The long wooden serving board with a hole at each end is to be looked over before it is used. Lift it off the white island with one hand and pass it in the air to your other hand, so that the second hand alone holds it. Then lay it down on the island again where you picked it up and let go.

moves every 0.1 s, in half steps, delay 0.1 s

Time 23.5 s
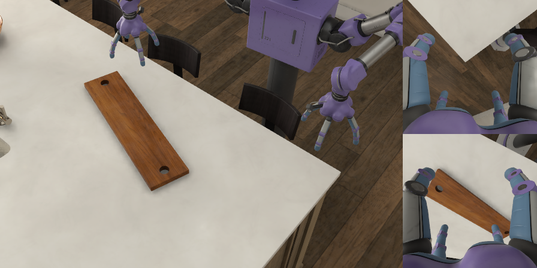C549 R425848689500600500541500409195t500390679i609500679m500609679r391500679 L628848561500600500418500557196t500610679i610500679m500390679r390500679

hold
Li503500499r497500499
Li513500495r487500495
Li523500489r477500489
Li529500483r471500483
Li523500484r477500484
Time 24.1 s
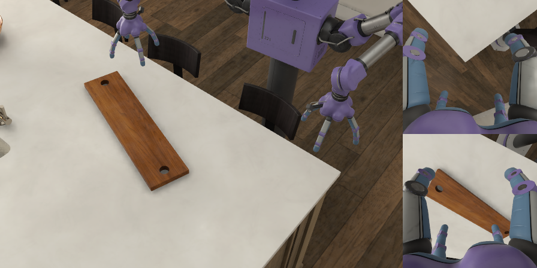C549 R425848689500600500541500409195t500390679i609500679m500609679r391500679 L628848561500600500418500557196t500610679i632500669m500390679r368500669

Li513500490r487500490
Li506500495r494500495
Li505500496r495500496
Li503500497r497500497
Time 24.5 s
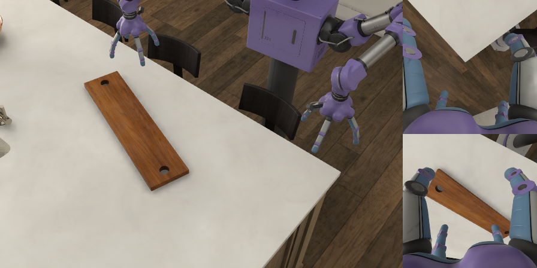C549 R425848689500600500541500409195t500390679i609500679m500609679r391500679 L628848561500600500418500557196t500610679i645500659m500390679r355500659

Rt500498499i503500499m500503499r497500499
Rt500490494i510500495m500510495r490500495
Rt500480488i520500489m500520489r480500489
Rt500477483i524500485m500524485r476500485
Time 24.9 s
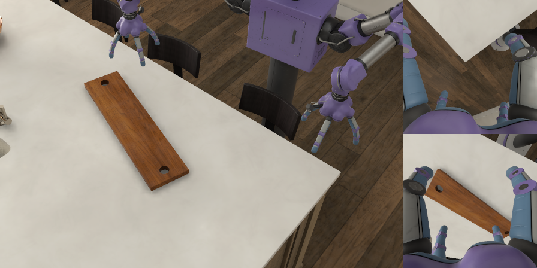C549 R425848689500600500541500409195t500380673i619500675m500619675r381500675 L628848561500600500418500557196t500610679i646500657m500390679r354500657

Rt500483486i520500487m500520487r480500487
Rt500491491
Ri505500496m500505496r495500496
Rt500499499
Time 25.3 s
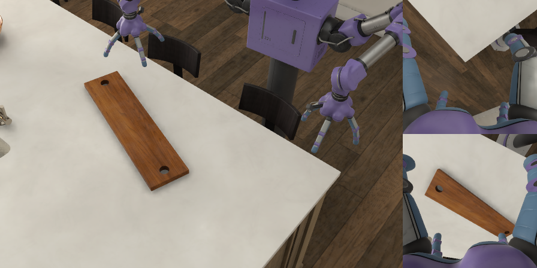C549 R425848689500600500541500409195t500363659i638500662m500638662r362500662 L628848561500600500418500557196t500610679i646500657m500390679r354500657

Lt500499500m500501500
R489502489490498502500 L489500500503494507500t500488500m500512500
R473504472476496504500 L474498500509486518500t500488500m500512500
R462506460467496505500 L463496500513480525500t500490500m500511500
R458504457464496506500 L461496501515478526500t500494500m500511500
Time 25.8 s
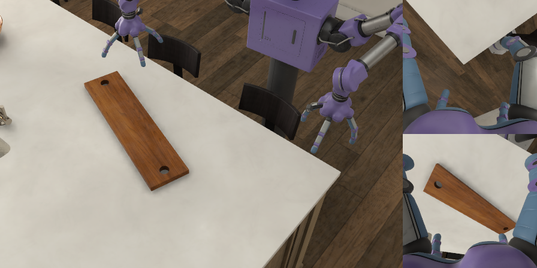C549 R421849685498599489542490410195t500363659i638500662m500638662r362500662 L624848562491600504415491551177t500598679i646500657m500402679r354500657

R460498456462496507500 L462492498515478526500t500495500m500511500
R458496455462498507500 L464490497515478526500t500495500m500511500
R458492455463498509500 L464488496515478526500t500494500m500511500
R459490454463500509500 L466486492515478526500t500492500m500511500
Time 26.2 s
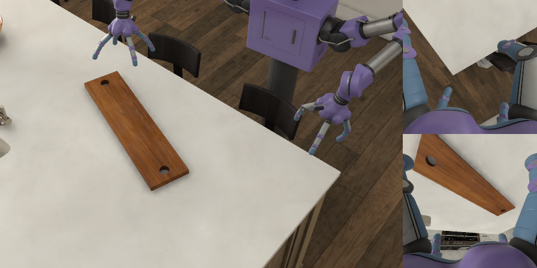C549 R412848675495593463545469416195t500363659i638500662m500638662r362500662 L615846562471595512411469534158t500592679i646500657m500414679r354500657

R458488455463500509500 L466482492517480525500t500492500m500511500
R458486455463502509500 L468482490517480525500t500492500m500511500
R458482457463504509500 L469480487517478525500t500492500m500512500
R459480458463504509500 L471478488519478525500t500492500m500512500
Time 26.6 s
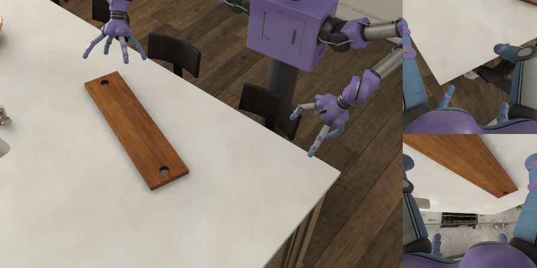C549 R403845664489579440548451427195t500363659i638500662m500638662r362500662 L607842560452586517415449515135t500582679i646500657m500427679r354500657

R457478459463504509500 L474476485518480523500t500492500m500512500
R458478461463506509500 L475476480518480523500t500492500m500512500
R457476464463508509500 L477474481519478525500t500491500m500512500
R455474464463510509500 L478474479519478525500t500489500m500513500
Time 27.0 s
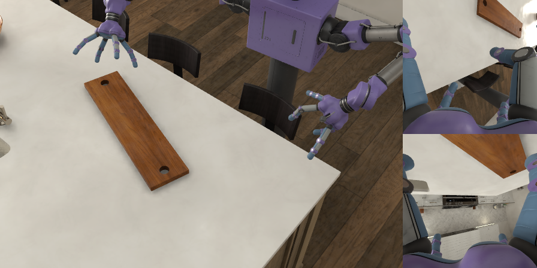C549 R394839656482559421549436441195t500363659i638500662m500638662r362500662 L601836556435574520424435494110t500571679i646500657m500442679r354500657

R458472466463510509500 L482474477521480524500t500488500m500513500
R457472468463510509500 L483472475521480524500t500488500m500513500
R456474473464512508500 L487470473521480524500t500487500m500513500
R457472474464514506500 L490472472522482521500t500487500m500513500
